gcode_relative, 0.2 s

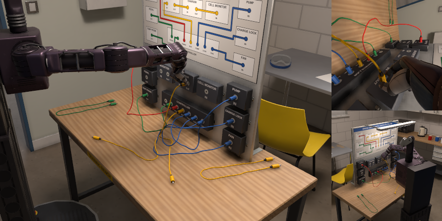R 676 -160 1049, 64 -2 -77, -28 92 -26, 1, tips 15 30 104, 15 50 105, 5 37 53, -9 35 47, -18 35 42. Base. Camera 105 -1334 1568, 34 83 -45, 93 -38 0

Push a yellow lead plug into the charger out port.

G91 G1 X3.8 Y0.4 Z0.6 A0.0 B0.0 C0.0 S0.0
M100 (thumb) 1.9 3.0 -1.9
M100 (index) 1.8 -4.4 -3.8
M100 (ring) -0.3 1.3 -0.2
